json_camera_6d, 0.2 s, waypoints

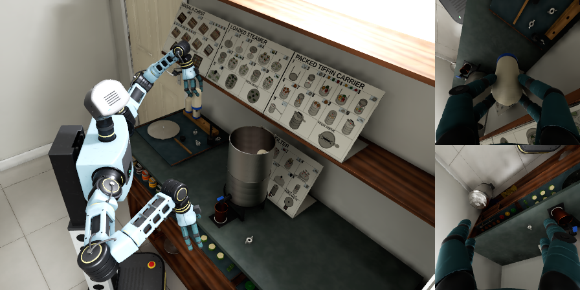R -85 315 1263, 25 75 62, -9 -62 78, 112, tips 18 -67 131, 19 66 131, -19 66 131, -19 -66 131. L -107 -264 1712, 27 82 51, 34 -57 75, 31, tips 19 23 130, 19 -24 131, -19 -25 130, -19 24 131. Base. Camera 1317, 5 -78 -62
{"right": {"position": [-0.085, 0.315, 1.263], "rotation": [-0.965, 0.249, 0.088, -0.087, -0.617, 0.782], "gripper": 0.112, "thumb": [0.018, -0.067, 0.131], "index": [0.019, 0.066, 0.131], "middle": [-0.019, 0.066, 0.131], "ring": [-0.019, -0.066, 0.131]}, "left": {"position": [-0.107, -0.264, 1.712], "rotation": [-0.901, 0.033, 0.432, 0.337, -0.573, 0.747], "gripper": 0.031, "thumb": [0.019, 0.023, 0.130], "index": [0.019, -0.024, 0.131], "middle": [-0.019, -0.025, 0.130], "ring": [-0.019, 0.024, 0.131]}, "base": [0.000, 0.000, 0.000]}

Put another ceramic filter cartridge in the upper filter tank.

{"right": {"position": [-0.085, 0.315, 1.263], "rotation": [-0.964, 0.249, 0.089, -0.088, -0.618, 0.781], "gripper": 0.112, "thumb": [0.018, -0.067, 0.131], "index": [0.019, 0.067, 0.131], "middle": [-0.019, 0.065, 0.131], "ring": [-0.019, -0.066, 0.131]}, "left": {"position": [-0.072, -0.270, 1.651], "rotation": [-0.826, -0.055, 0.561, 0.504, -0.521, 0.689], "gripper": 0.017, "thumb": [0.018, 0.009, 0.126], "index": [0.019, -0.001, 0.122], "middle": [-0.019, -0.002, 0.122], "ring": [-0.019, 0.002, 0.123]}, "base": [0.000, 0.000, 0.000]}
